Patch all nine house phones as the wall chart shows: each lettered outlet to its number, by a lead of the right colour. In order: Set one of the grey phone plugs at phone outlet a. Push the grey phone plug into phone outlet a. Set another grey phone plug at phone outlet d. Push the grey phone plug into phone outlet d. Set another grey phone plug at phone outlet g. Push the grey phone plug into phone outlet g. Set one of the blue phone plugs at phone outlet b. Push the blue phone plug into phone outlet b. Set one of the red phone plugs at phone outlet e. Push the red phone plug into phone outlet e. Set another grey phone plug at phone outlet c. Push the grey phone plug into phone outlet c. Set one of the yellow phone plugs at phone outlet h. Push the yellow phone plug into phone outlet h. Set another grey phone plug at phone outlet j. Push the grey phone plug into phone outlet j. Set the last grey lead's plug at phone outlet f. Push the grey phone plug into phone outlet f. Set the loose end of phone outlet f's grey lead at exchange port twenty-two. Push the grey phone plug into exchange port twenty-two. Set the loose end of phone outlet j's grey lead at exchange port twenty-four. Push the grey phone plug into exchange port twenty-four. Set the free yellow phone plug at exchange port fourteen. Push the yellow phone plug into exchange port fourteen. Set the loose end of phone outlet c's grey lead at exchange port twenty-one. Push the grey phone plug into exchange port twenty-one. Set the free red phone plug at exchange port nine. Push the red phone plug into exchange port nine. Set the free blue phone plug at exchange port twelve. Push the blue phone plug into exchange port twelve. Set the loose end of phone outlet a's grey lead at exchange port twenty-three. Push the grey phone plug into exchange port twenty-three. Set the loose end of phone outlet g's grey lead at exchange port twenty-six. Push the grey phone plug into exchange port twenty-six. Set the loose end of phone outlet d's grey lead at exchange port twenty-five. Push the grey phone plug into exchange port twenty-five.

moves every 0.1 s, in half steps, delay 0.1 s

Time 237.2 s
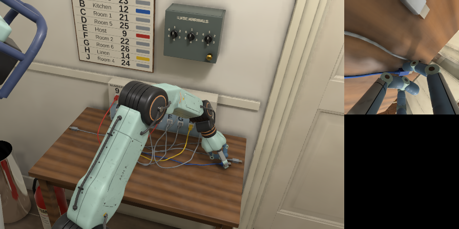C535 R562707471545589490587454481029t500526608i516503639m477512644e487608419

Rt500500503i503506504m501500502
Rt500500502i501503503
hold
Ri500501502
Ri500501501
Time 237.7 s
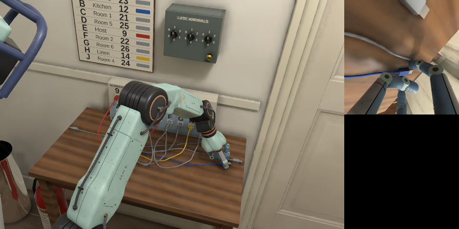C535 R562707471545589490587454481036t500526612i523513646m477513647e487608419

hold
hold
R500482500
R500466500
R500460500
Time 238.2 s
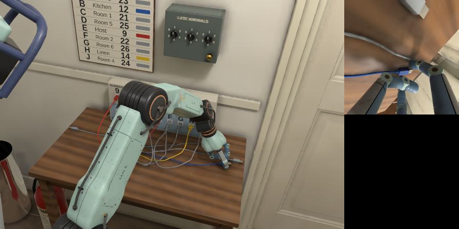C535 R563706472545589490587454481036t500526611i523513646m477513647e487607419

R500464500
R500476500
hold
hold
hold
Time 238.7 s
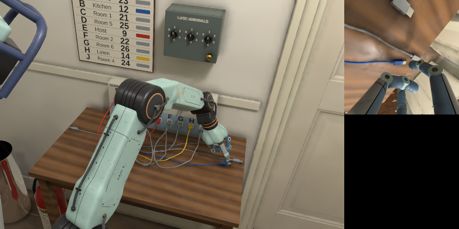C535 R562698471545589490587454481036t500526611i523513646m477513647e485605416

R497518494500478500500
R494534492500458500500
R495540490500462500500
R497538494501478501500
R499524499501490501500
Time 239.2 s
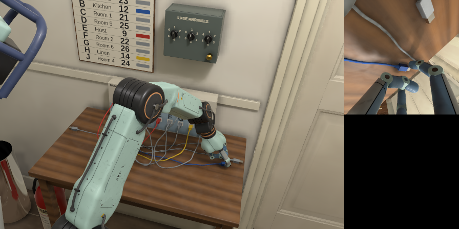C535 R562706470546589501589454503036t500526612i523513646m477513647e485603414

R500508500
hold
hold
Ri493496501m498501500
Ri488493496
Ri497498499m506496502
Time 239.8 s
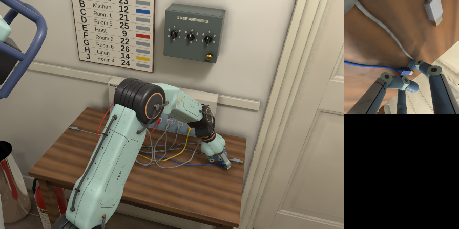C535 R562707470546589502589454504035t500526612i521513647m476514647e485603414

Ri501500500m514492494
Ri494496501m510494496
Ri487492493m504497499
Ri501500500m508495498
Ri493495499m513493492
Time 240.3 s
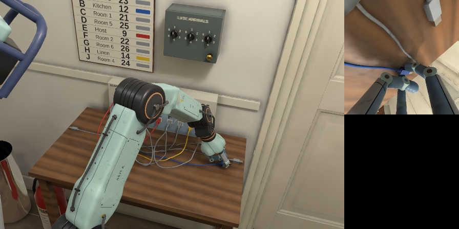C535 R562707470546589502589454504022t500526611i512507644m484508645e485603414

Ri487493492m513493492
Rm509497494
Rm509501497
Ri488495493m510503497
hold
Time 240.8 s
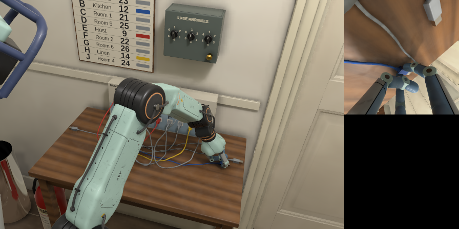C535 R562707470546589502589454504019t500526611i513505644m487502642e485603414

hold
R500498500t500500497i489495493
R496476502500496500500i488494493m510503497
R490448502500492500500
R486424501500488500500
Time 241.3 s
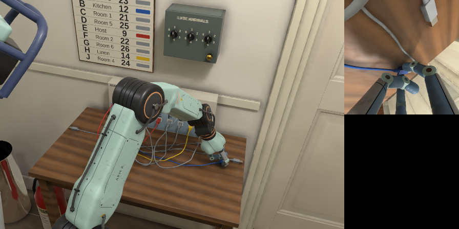C535 R561703471546589503589454506019t500526609i513502643m487505643e484602413

R483408504500484500500
R479396505500476500500
R472388507499472501500
R451396515499468501500
R428416526500466500500
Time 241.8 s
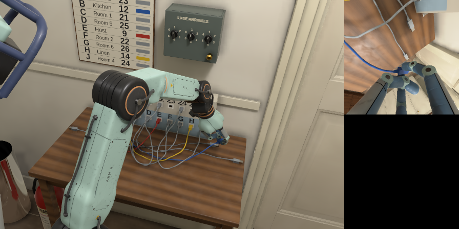C535 R554676472544589512586454524019t500526609i513501643m487506644e475593403

R408450536500464500500
R396478541499462501500
R392492542499462501500
R390496544500460500500
R392498545501460501500
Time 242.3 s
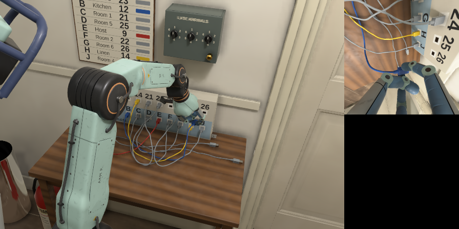C535 R528666483538589526572454552020t500526608i513501643m487507644e465587394

R391500547500460503500
R392500545499460501500
R392498545499460501500
R391498547500462503500
R391500550501462501500
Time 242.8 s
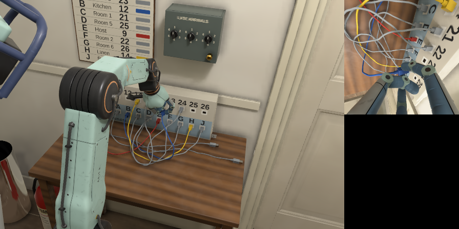C535 R498666496526589538548455575020t500526609i513500642m487508644e461585391

R394500549501464501500
R394500549500466503500
R396502549500470503500
R405506552500474503500
R426518555501478501500
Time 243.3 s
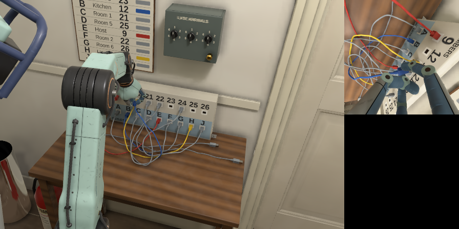C535 R469665510513589543523455586020t500526609i513500642m487508644e459587397

R452532556501484501500
R478538548501490501500
R498536538
R504520520
R502506507
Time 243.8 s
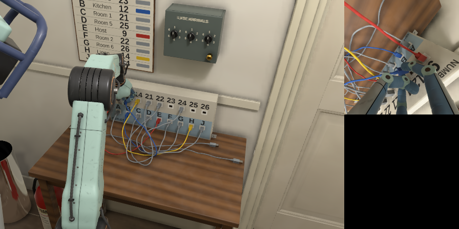C535 R460674522508589545514455588020t500526609i513500642m487508644e457594410

hold
hold
R500502500508508497500
R499504501518516495500
R496504502522518493500
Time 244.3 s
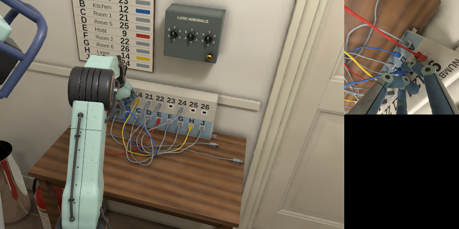C535 R461674523511587548517450585020t500526608i513500642m487508644e457594410

R496504502522518493500
R497504503522518493500
R497504503519518493500
R497502500511510497500
R497500500506504500500
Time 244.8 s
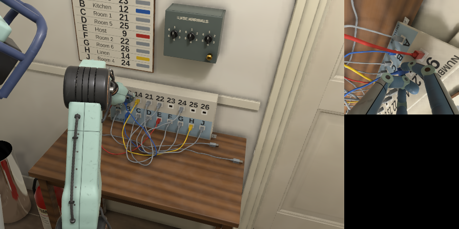C535 R460675524525575561526434571020t500526609i513499642m487509644e455592407

hold
hold
hold
hold
hold
hold
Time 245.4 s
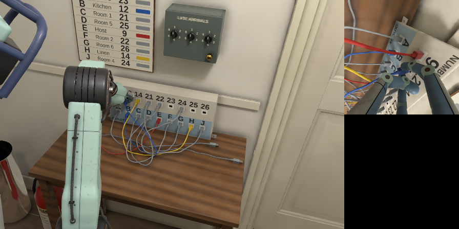C535 R460674524525574562527433569020t500526609i512499642m487509644e455592407

hold
hold
hold
hold
hold
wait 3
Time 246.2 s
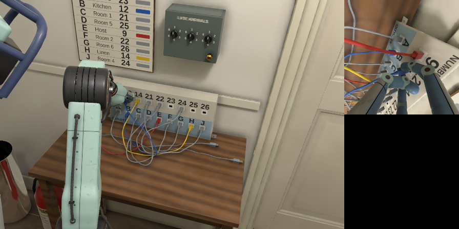C535 R460675524525574562527433569020t500526609i512499642m487509644e455592407

hold
hold
hold
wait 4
R496492478499502499500
R496482451497506500500
